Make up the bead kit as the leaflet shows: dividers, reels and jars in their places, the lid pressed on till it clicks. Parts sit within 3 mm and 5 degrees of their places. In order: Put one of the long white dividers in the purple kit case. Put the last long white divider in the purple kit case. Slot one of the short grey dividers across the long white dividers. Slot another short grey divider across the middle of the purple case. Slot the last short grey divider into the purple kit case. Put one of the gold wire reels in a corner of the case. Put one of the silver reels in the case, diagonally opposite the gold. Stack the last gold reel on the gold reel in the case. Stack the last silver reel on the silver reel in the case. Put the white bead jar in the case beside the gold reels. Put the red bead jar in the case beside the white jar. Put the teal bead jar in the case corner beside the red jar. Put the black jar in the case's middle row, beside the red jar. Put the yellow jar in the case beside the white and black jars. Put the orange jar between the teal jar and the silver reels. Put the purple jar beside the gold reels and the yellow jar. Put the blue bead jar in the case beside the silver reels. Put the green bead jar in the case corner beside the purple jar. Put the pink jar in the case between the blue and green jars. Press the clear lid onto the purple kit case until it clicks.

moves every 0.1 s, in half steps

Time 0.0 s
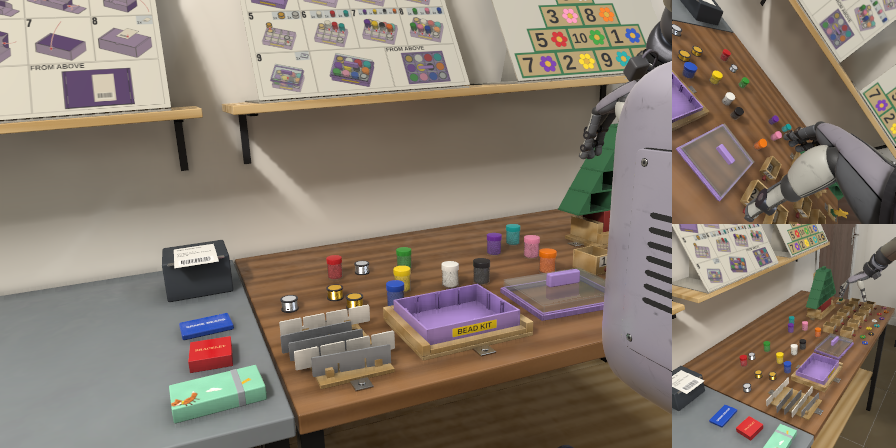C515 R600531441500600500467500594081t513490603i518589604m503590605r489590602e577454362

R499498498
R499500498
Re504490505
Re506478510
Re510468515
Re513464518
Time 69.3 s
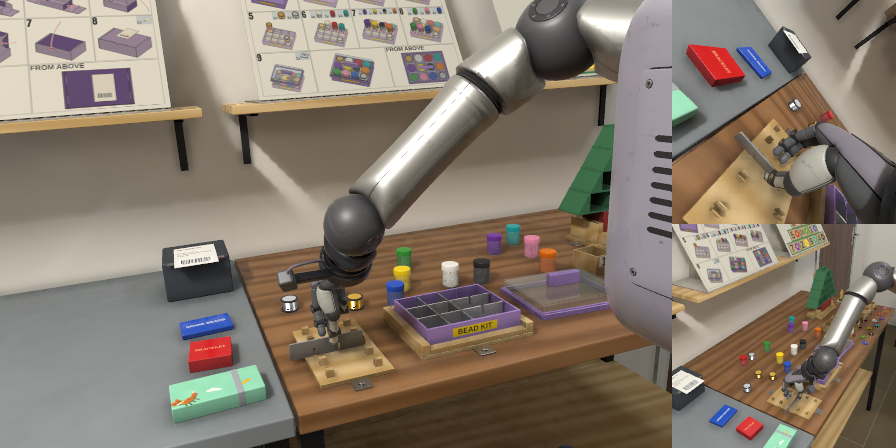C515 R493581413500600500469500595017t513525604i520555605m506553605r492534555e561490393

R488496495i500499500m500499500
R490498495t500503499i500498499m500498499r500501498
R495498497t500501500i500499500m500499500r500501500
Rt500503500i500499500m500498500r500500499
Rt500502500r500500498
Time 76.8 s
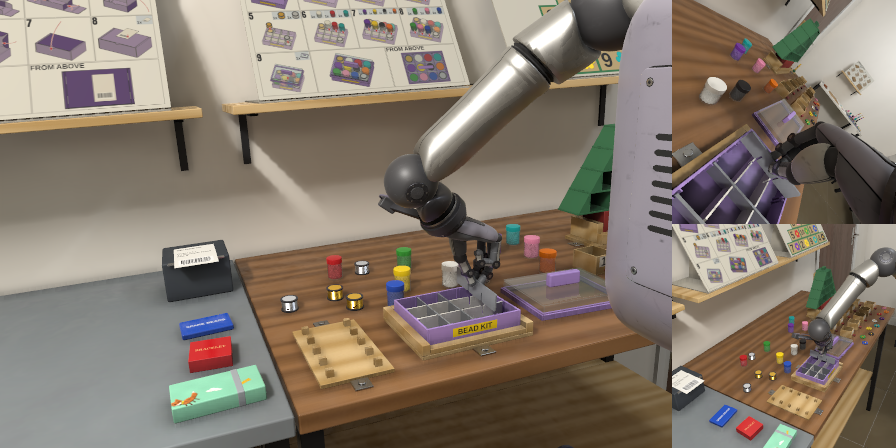C515 R548571432508599509592490537000t513534605i520546605m505545606r492534551e578483400

R503504500
R502506499
R500508497
R500506497
R502504496
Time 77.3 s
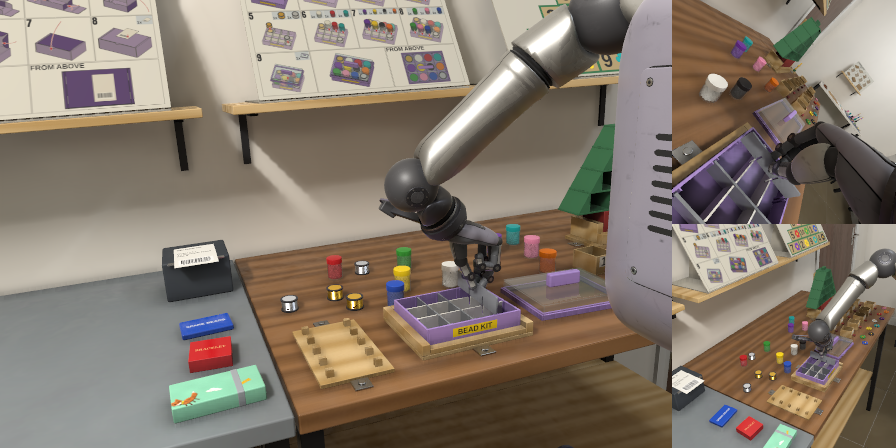C515 R548573432508599508592489537000t513534605i520546605m505545606r492534551e577484400

R500504494
R500506494
R500506497497500500500
R498508501493500498500
R498508504489500496500
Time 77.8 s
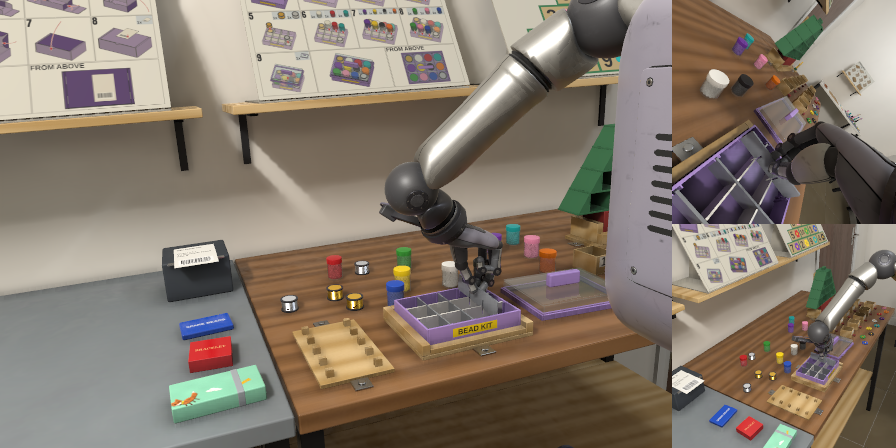C515 R549574431509599506592490538000t513534605i520546605m505545606r492534551e577485400

R497506503489500496500e500520506
hold
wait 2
R500498497
hold
hold
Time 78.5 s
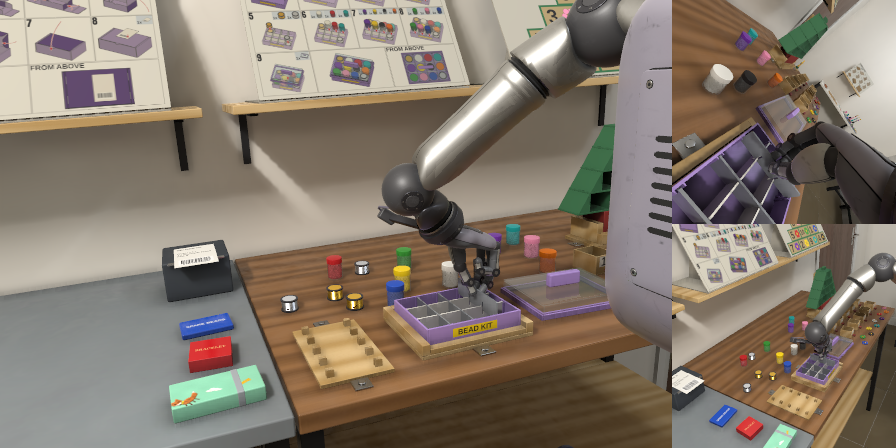C515 R548575432510599502592490538000t513534605i520546605m505545606r492534551e577488401

R499504498
R499510498
R499514498499500498500
R499516498
R499516498
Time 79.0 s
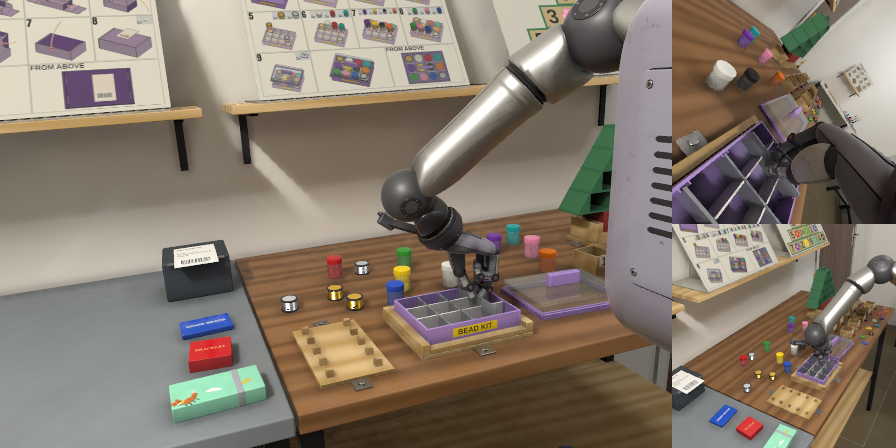C515 R548578432510599501592490538000t513534605i520546605m505545606r492534551e576489401

R500516497
R502514499
R502510499t501504499i499498500m500497499
Rt500501500i500499500m500499500
Rt500499500i500501500m500501500
R499500498t500498500i500503500m500503500
